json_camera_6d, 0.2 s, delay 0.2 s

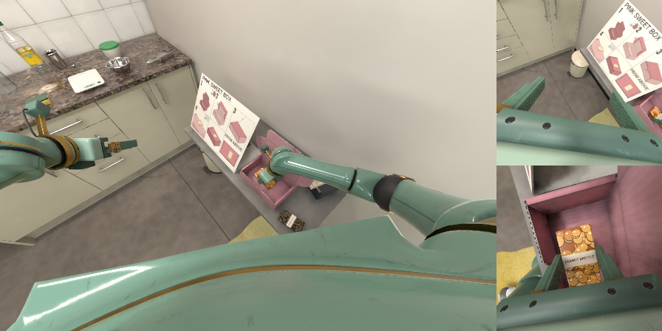R 76 52 728, -19 33 93, 75 -56 35, 54. L -385 -62 466, 0 -25 97, 100 0 0, 110. Base. Head -10 58. Camera 1532, 0 -53 -85
{"right": {"position": [0.076, 0.052, 0.728], "rotation": [-0.629, -0.764, 0.144, 0.755, -0.556, 0.348], "gripper": 0.054}, "left": {"position": [-0.385, -0.062, 0.466], "rotation": [-0.004, -0.969, -0.248, 1.000, -0.003, -0.004], "gripper": 0.110}, "base": [0.000, 0.000, 0.000], "head": [-0.174, 1.011]}

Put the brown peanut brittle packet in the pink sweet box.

{"right": {"position": [0.077, 0.076, 0.765], "rotation": [-0.632, -0.762, 0.142, 0.755, -0.563, 0.336], "gripper": 0.045}, "left": {"position": [-0.385, -0.062, 0.466], "rotation": [-0.004, -0.969, -0.248, 1.000, -0.003, -0.004], "gripper": 0.110}, "base": [0.000, 0.000, 0.000], "head": [-0.173, 1.011]}
